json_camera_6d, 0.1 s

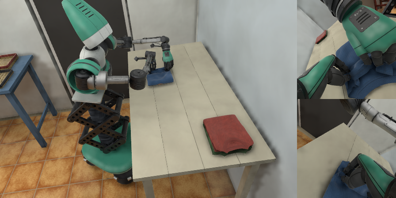R 9 -222 1685, 11 75 65, -9 -64 76, 0, tips 15 32 124, 21 48 125, 5 47 125, -13 47 122, -28 49 109. L 138 -236 1680, 9 76 65, -10 -64 76, 1, tips 15 -39 125, 21 -55 126, 4 -55 126, -12 -47 122, -28 -49 109. Base. Camera 1751, -11 -76 -65
{"right": {"position": [0.009, -0.222, 1.685], "rotation": [-0.990, 0.139, 0.000, -0.090, -0.642, 0.762], "gripper": 0.000, "thumb": [0.015, 0.032, 0.124], "index": [0.021, 0.048, 0.125], "middle": [0.005, 0.047, 0.125], "ring": [-0.013, 0.047, 0.122], "little": [-0.028, 0.049, 0.109]}, "left": {"position": [0.138, -0.236, 1.680], "rotation": [-0.991, 0.133, -0.014, -0.097, -0.641, 0.761], "gripper": 0.001, "thumb": [0.015, -0.039, 0.125], "index": [0.021, -0.055, 0.126], "middle": [0.004, -0.055, 0.126], "ring": [-0.012, -0.047, 0.122], "little": [-0.028, -0.049, 0.109]}, "base": [0.000, 0.000, 0.000]}

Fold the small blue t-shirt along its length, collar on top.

{"right": {"position": [0.010, -0.220, 1.685], "rotation": [-0.990, 0.138, 0.000, -0.089, -0.640, 0.763], "gripper": 0.000, "thumb": [0.019, 0.064, 0.111], "index": [0.019, 0.031, 0.117], "middle": [0.005, 0.039, 0.120], "ring": [-0.013, 0.048, 0.122], "little": [-0.028, 0.049, 0.109]}, "left": {"position": [0.139, -0.234, 1.681], "rotation": [-0.991, 0.133, -0.014, -0.097, -0.642, 0.761], "gripper": 0.000, "thumb": [0.020, -0.072, 0.109], "index": [0.019, -0.035, 0.117], "middle": [0.005, -0.046, 0.121], "ring": [-0.012, -0.048, 0.122], "little": [-0.028, -0.049, 0.109]}, "base": [0.000, 0.000, 0.000]}
